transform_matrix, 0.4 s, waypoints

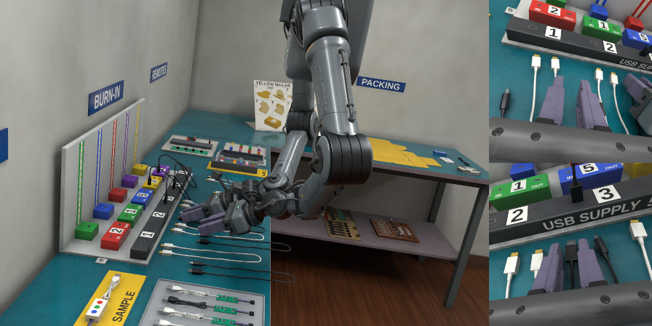R 307 36 10, 86 -6 -50, -7 -100 0, 23. L 235 201 61, 85 -13 -50, -8 -99 13, 21. Base. Camera 148 1327 605, 1 -95 -30, -99 -5 14
right matrix: 0.498 -0.072 0.864 0.307 -0.033 -0.997 -0.064 0.036 0.866 0.004 -0.499 0.010; gripper: 0.023
left matrix: 0.514 -0.081 0.854 0.235 0.066 -0.989 -0.133 0.201 0.855 0.125 -0.503 0.061; gripper: 0.021
base: 0.000 0.000 0.000

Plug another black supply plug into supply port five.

right matrix: 0.498 -0.072 0.864 0.307 -0.033 -0.997 -0.064 0.036 0.866 0.003 -0.499 0.008; gripper: 0.000
left matrix: 0.514 -0.081 0.854 0.235 0.066 -0.989 -0.133 0.202 0.855 0.125 -0.503 0.061
